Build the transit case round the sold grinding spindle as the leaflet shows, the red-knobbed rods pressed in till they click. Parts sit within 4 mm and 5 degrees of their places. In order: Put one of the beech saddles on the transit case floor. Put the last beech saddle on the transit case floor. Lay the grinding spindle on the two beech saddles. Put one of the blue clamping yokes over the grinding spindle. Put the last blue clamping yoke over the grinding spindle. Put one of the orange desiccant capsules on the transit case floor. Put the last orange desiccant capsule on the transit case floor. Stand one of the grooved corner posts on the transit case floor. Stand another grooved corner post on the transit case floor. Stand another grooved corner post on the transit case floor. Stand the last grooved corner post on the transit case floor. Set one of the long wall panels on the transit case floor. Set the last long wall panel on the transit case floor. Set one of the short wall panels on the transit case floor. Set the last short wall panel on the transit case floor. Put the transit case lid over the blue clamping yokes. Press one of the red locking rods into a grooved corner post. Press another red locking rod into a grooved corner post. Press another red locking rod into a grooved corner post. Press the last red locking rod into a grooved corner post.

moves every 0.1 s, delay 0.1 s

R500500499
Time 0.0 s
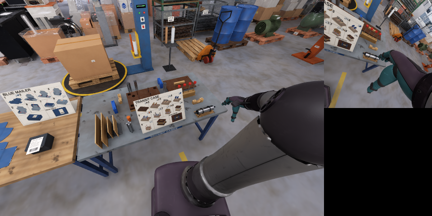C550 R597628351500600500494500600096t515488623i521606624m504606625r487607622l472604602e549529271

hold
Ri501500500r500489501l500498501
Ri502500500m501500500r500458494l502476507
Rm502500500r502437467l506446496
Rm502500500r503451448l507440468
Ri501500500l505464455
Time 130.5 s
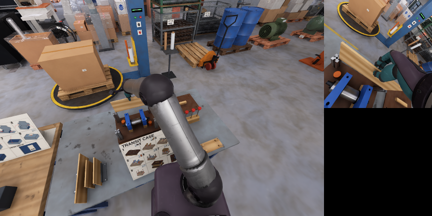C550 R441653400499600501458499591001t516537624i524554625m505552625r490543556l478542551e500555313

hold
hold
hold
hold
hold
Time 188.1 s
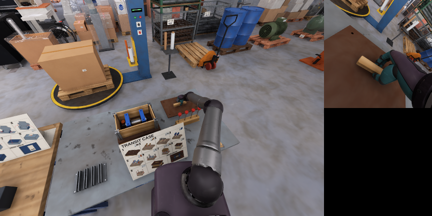C550 R548717445500600500466500594019t515529624i524563626m506563625r490540560l479540555e570616346

R500480498t503531487r500501497l500501498
R499464498
R496449497
R491439494t504532487r499501499l500501498
R485437490e499447491
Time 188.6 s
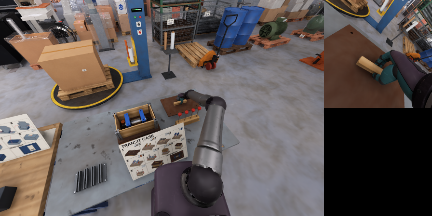C551 R547709444500600500466500594019t515529624i525562626m506563626r490541557l479541552e571608345

R478438485e493445490
R474445482r500502499
R480461486
R489478492
hold
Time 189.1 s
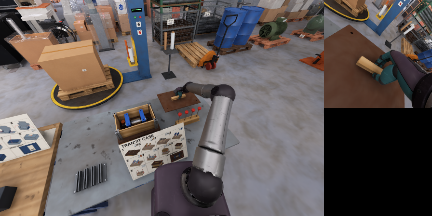C550 R539686439500600501466499594019t515528624i525562626m506563626r490543556l478542551e569586341

hold
hold
hold
R487483490
R474470482
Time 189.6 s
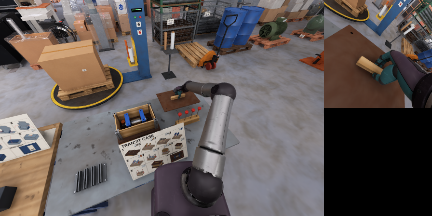C551 R538685438500600500466500594019t515528624i525562626m506563626r490543556l478542551e568585340

R461460474
R456460470
R454465469
R452469468
R451473467500499500500
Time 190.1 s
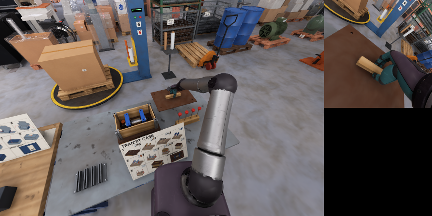C550 R522671428500600501466499594019t515528624i525562626m506563626r490543556l478542551e555565334

R450476466
R450479466
R449481465
R448483465
R448486465
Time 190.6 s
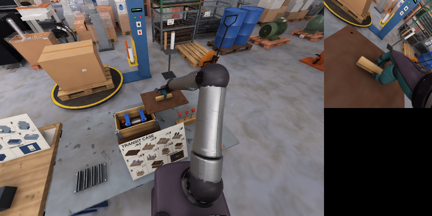C550 R504664416500600501466499594019t515528624i525562626m506563626r490543556l478542551e542555327

R448488465
R448490465
R448493464
R448495464499499500500
R448497464
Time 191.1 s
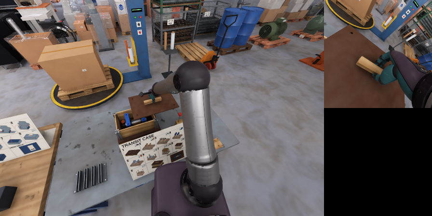C550 R479660400500600501466500594019t515528624i525562626m506563626r490543556l478542551e518548315

R448500465
R448504465
R449508465
R453513467
R460518472501500500500
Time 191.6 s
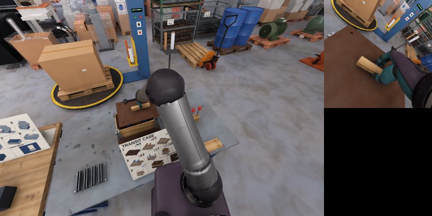C550 R458663386500600500465500594019t515528624i525562626m506563626r490543556l478542551e499549304

R473520481
R486520489
R495513495
hold
hold
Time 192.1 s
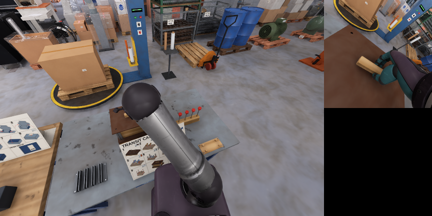C550 R449671380500600500465500594019t515528624i525562626m506563626r490543556l478542551e490554301

hold
hold
hold
hold
R503496499
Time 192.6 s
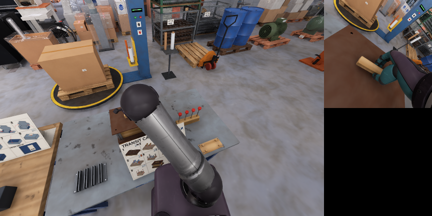C550 R448671380500600501465500594019t515528624i525562626m506563626r490543556l478542551e489555301

hold
hold
hold
R501497499
hold
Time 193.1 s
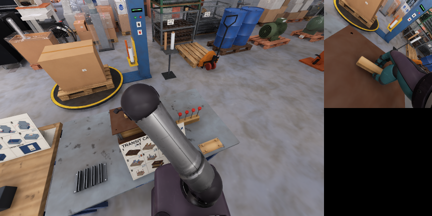C550 R449671380500600501465500594019t515528624i525562626m506563626r490543556l478542551e489555301

hold
R501498500
R500499500501501499500
R500501500
R500501499
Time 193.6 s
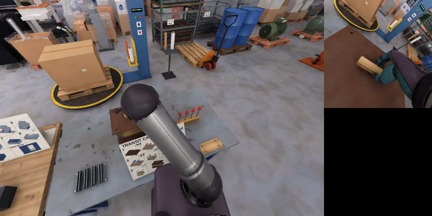C550 R449672380501600501465499594019t515528624i525562626m506563626r490543556l478542551e488556300

R501503499
R501503499
R501502499
R501500499t505532486i496481492
hold
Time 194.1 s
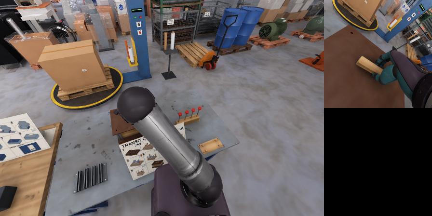C550 R449674380501600501466499594019t515528624i525562626m506563626r490543556l478542551e486557301

hold
hold
hold
R501497499500499500500
R501497499500498500500
R501498499
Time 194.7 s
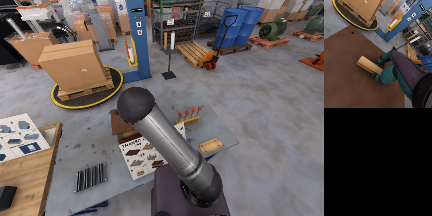C550 R449674380501600501465499594019t515528624i524562626m506562626r490543556l478542551e486557301

R501500499500498500500
hold
hold
hold
R501496498
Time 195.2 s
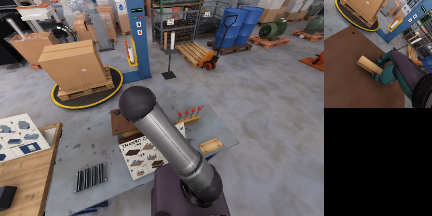C550 R449675380501600501463499593019t516528624i523562626m506562626r490543556l478542551e487557302

R501495498
hold
R501495499500499500500
R501497499
R501499499t503532487i497481493
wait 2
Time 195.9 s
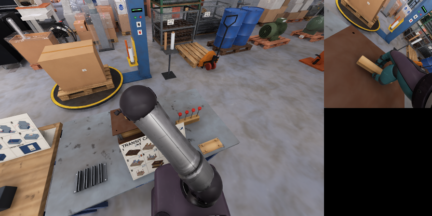C550 R449675380502600501462500593019t516528624i523562626m506562626r490543556l478542551e487557302

R502500499t502525491i498486495m500488495
R502498499t501509498i500495499m500496499
R502490499t500499500i500501500m500501500
R503480499t500497500i500503500m500503500
R512467500t500496499i499505499m500505499
R524460502t500485499i500517499m500517499r500498504l500499504
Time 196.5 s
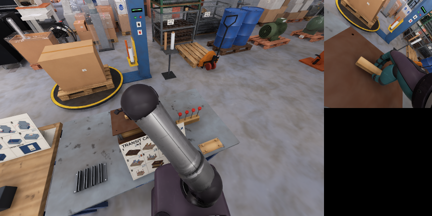C550 R449670380501600501462499593026t516525624i523566626m506565626r490543556l478542551e491554302

R543462505t500488500i500514500m500514500l500499503
R560468508t499493501i501509500m500509500r500498506l501498505
R572476509l500500503
R578483510r500500504l500500503
R580488510500501500500t500501500r500500502l500500503
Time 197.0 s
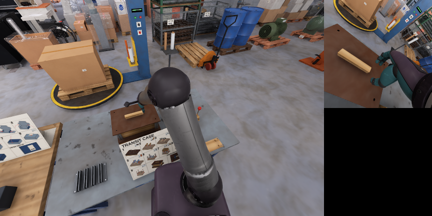C550 R469658383502600501462499593051t515513625i524580625m506579625r490541562l478540556e507544303

R580492510500502500500r500500502l500500502
R580495510500503500500r500500502l501500501
R580497510500504500500l501500501
R581499510500505500500r500499501
R581500511500506501500l500499501
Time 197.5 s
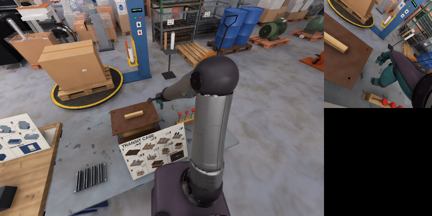C550 R505656389502600501466499594050t515514625i524580625m506579625r490541566l479540559e537539307

R582502511500507501500
R582504511500509501500
R582506510500511500500
R580507510500513500500
R579509510500514500500
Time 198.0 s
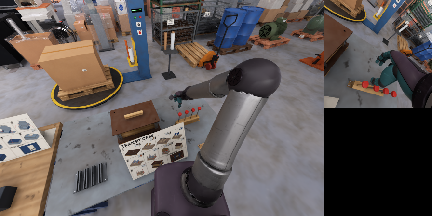C550 R535657393501600501477499597050t515514625i524580625m506579625r490540566l478539560e556542307

R579511511500516501500
R578515510500518501500
R575517510500519500500
R567521508500518500500
R556523507500517500500
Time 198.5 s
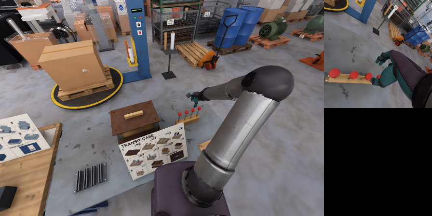C550 R566663398500600500501500600050t515514625i524580625m506579625r490540566l478539560e569547309

R539524504500512500500
R522522502500508500500
R510515500
hold
hold
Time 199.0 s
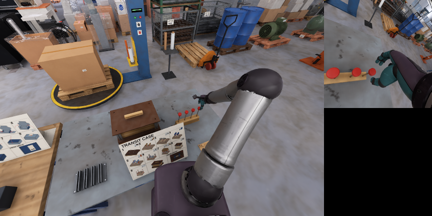C550 R579672400499600500515500599050t515514625i524580625m506579625r490540566l478539560e571553315

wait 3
R499499499
hold
R499499499
hold
hold
R499505499t500505500i500495500m500495500
R499511499
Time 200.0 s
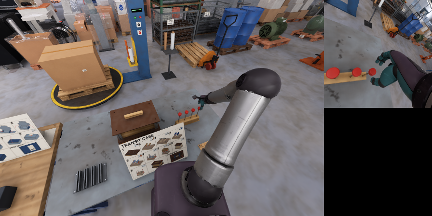C550 R579672400500600500515500599050t515514625i524580625m506579625r490540566l478539560e571553316

R499515498t500505500i500495500m500495500
R499516498t500504500i500495500m500495500
R499513499t500504500i500495500m500495500
R499509499t500504500i500495500m500495500
R500505499t500505500i500494500m500495500
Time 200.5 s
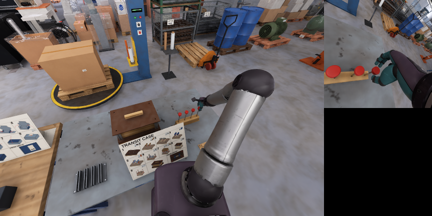C550 R579678400500600500515500599034t515522625i524571626m506570625r490540566l478539560e571556319

Rt500505500i500494500m500495500
Rt500505500i500494500m500495500
Rt500505500i500494500m500495500
Rt500501500i500494500m500499500
Rt500508498i499497499m500497499l501500499
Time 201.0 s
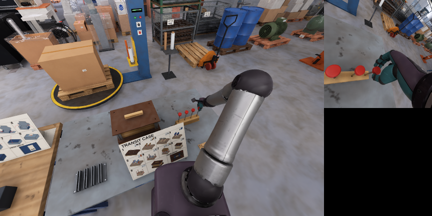C550 R579679400500600500515500599022t515526625i524563626m506564626r490540566l478539560e571556320

Rt501516495i499495497m500494497r500500497l501500497
R500498499t502519494i499494497m500493496
R500490499t501513496i499494498m500494497r500500497l501500497
R500480499r500500497l501500497
R500465499t501513497i498493498m500493498r500500497
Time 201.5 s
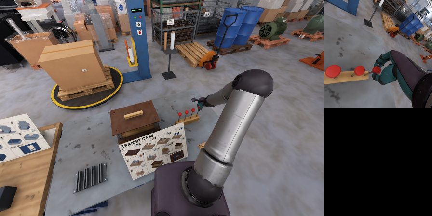C550 R579678400500600500515500599020t515529624i524563625m506564625r490540563l479539556e571556320

R499452499r500500497l500500498
R497438500t501514496r500501497l500500498e498473465
R494430500500499500500i499492498m499493497l500501498
R486426500500497499500t501515496r500501498
R477427501500495500500t501516496m500492497l500501499
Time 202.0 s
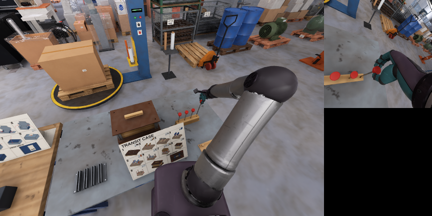C550 R578656400500600500515500599020t515529624i524563625m506564625r490540558l479540553e570547308

R465431503500493500500t501516495m500492497r499501499l500501499
R456436505500492500500t502518495i499491497m500491497
R447444506500490500500r500501499l500501499
R440451506500489500500r500501499
R435459507500487501500i498491497m500491496
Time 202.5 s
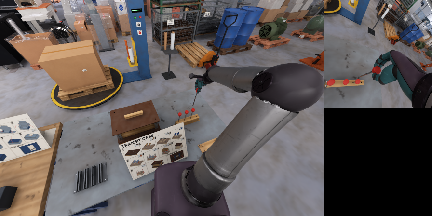C550 R562629402501600501504499600019t516529624i524563625m506564625r490541557l478541551e563538296

R431465507500487501500
R428472508500486501500t501518494r500501499
R426477508500486501500e489502511
R425483508500486500500e490505516
R424488508500486500500
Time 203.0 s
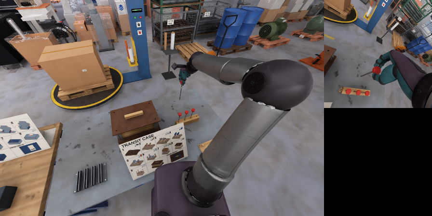C550 R530616406500600500483500598019t516528624i524562625m506564625r490543556l478541551e556537297

R424494508500485501500
R424498508500485501500
R424505508500485501500
R425510508500486501500
R427518508501486501500
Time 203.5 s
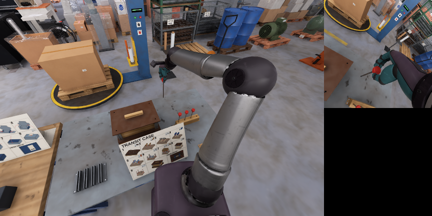C550 R501615409499600500464500593019t516528624i524562625m506563625r490543556l478541551e552540306

R432525507501487501500
R443532505501489500500
R457536503500492500500
R475534502
R488529500
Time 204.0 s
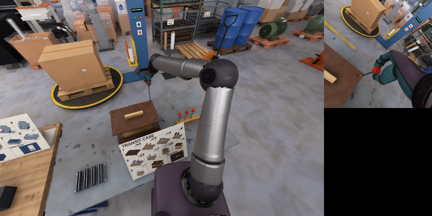C550 R475629412499600499449500586019t516528624i524562625m506563625r490543556l478541551e542549321

R497517500501499501500
R500508499
hold
hold
hold
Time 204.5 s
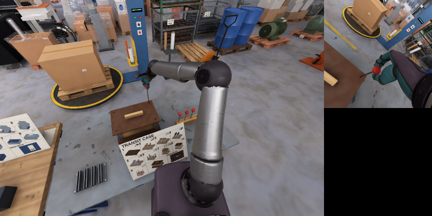C550 R474633412499600500449499586019t516528624i524562625m506563625r490543556l478541551e541551323

hold
R502499499
R503499499
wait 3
R502499497
R503500496
R503501496
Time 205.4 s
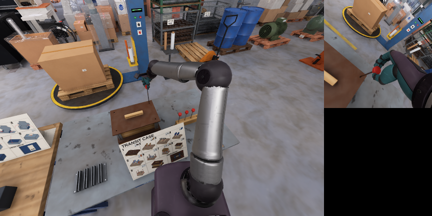C550 R474634412499600500449499586019t516528624i524562625m506563625r490543556l478541551e541551323

R502502498
R502504499
R501505499
R501506499
R501506498
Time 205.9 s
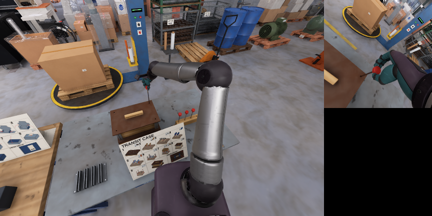C550 R475635412499600500449499586019t516528624i524562625m506563625r490543556l478541551e541551323

hold
hold
hold
hold
R501507500t501526490i498487495m499487494
R501516500t502531487i497484494m499485493r500501500e501508509
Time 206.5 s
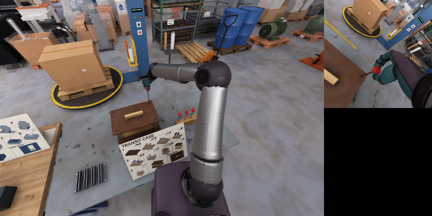C550 R475637412499600500449499586019t516528624i524562625m506563625r490543556l478541551e541551323

R501530500t502533487i497483494m499484493
R501541500
R501550500t503532487
R501556499
R500557499
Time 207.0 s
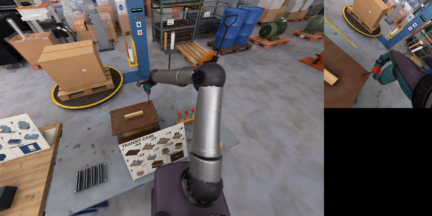C550 R475650412499600500449499586018t515529624i524562625m505563625r490543556l478541551e539556328

R501554499
R501545499
R501535499
R501525499
R502518499
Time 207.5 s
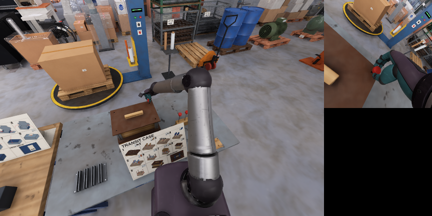C550 R475671412499600500449499586018t515529624i524562625m505563625r490543556l478541551e534564334

R502514499
R502514498
R502516499
R502515499t504533486
R502506499
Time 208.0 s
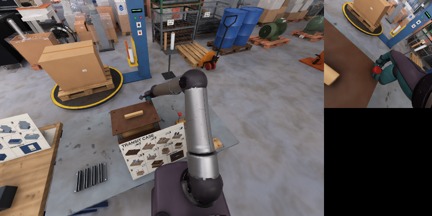C550 R474675413498600501449498586018t515529624i524562625m505563625r490543556l478541551e531566337

R502499499
R502495499
R502493498
R502493498
R502493499
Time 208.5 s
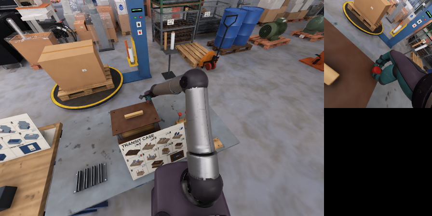C550 R474674412499600500448499586018t515529624i524562625m505563625r490543556l478541551e532565335

R502493499
hold
hold
R502493499t502517495i499491497m500491496
R502491499t500499500i500499500m500499500
R502485499t500498500i500502500m500502500
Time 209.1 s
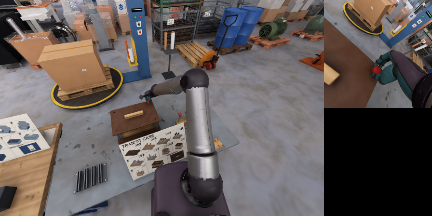C551 R475674412499600500449499586019t515529624i524563626m505564626r490543556l478541551e533565334

R503478498500499500500t500496500i499504500m500504500
R509473495500496500500t500491500i500511500m500511500r500499502l500499501
R518468491499492500500t500486500i500515500m500514500r500496504l501497503
R534468485500488499500t500489500r500499505l500498505
R548473478500484499500t500494500m501505499r500499503
